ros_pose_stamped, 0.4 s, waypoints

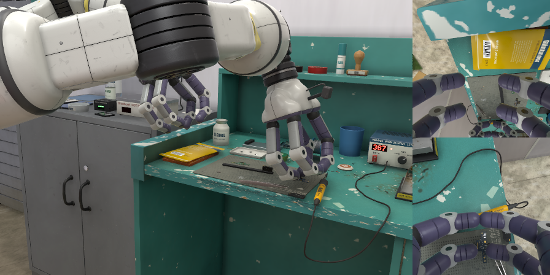R 881 -453 38, 15 -38 -91, -92 -38 1, 0, tips 29 -13 210, 29 9 210, -29 20 210, -29 -19 210. L 693 -130 111, 17 -41 -90, 92 38 0, 54, tips 29 40 217, 29 -39 217, -29 -40 217, -29 40 217. Camera 240 -1140 354, 45 86 -24, 89 -46 2
right_pose: {position: {x: 0.8813, y: -0.4528, z: 0.0381}, orientation: {x: 0.813, y: -0.543, z: 0.171, w: 0.120}}
right_gripper: {position: 0.0000}
right_thumb: {thumb_x: 0.0295, thumb_y: -0.0132, thumb_z: 0.2101}
right_index: {index_x: 0.0295, index_y: 0.0092, index_z: 0.2102}
right_middle: {middle_x: -0.0295, middle_y: 0.0196, middle_z: 0.2104}
right_ring: {ring_x: -0.0295, ring_y: -0.0190, ring_z: 0.2104}
left_pose: {position: {x: 0.6930, y: -0.1301, z: 0.1111}, orientation: {x: 0.541, y: 0.810, z: -0.125, w: 0.188}}
left_gripper: {position: 0.0537}
left_thumb: {thumb_x: 0.0295, thumb_y: 0.0399, thumb_z: 0.2173}
left_index: {index_x: 0.0295, index_y: -0.0394, index_z: 0.2169}
left_middle: {middle_x: -0.0295, middle_y: -0.0396, middle_z: 0.2170}
left_ring: {ring_x: -0.0295, ring_y: 0.0398, ring_z: 0.2172}

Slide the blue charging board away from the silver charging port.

right_pose: {position: {x: 0.8820, y: -0.4536, z: 0.0176}, orientation: {x: 0.813, y: -0.542, z: 0.178, w: 0.120}}
right_thumb: {thumb_x: 0.0295, thumb_y: -0.0125, thumb_z: 0.2098}
right_index: {index_x: 0.0295, index_y: 0.0073, index_z: 0.2095}
right_middle: {middle_x: -0.0295, middle_y: 0.0170, middle_z: 0.2095}
right_ring: {ring_x: -0.0295, ring_y: -0.0165, ring_z: 0.2094}
left_pose: {position: {x: 0.6929, y: -0.1299, z: 0.1113}, orientation: {x: 0.541, y: 0.810, z: -0.125, w: 0.187}}
left_gripper: {position: 0.0540}
left_thumb: {thumb_x: 0.0295, thumb_y: 0.0399, thumb_z: 0.2174}
left_index: {index_x: 0.0295, index_y: -0.0398, index_z: 0.2171}
left_middle: {middle_x: -0.0295, middle_y: -0.0399, middle_z: 0.2172}
left_ring: {ring_x: -0.0295, ring_y: 0.0401, ring_z: 0.2173}
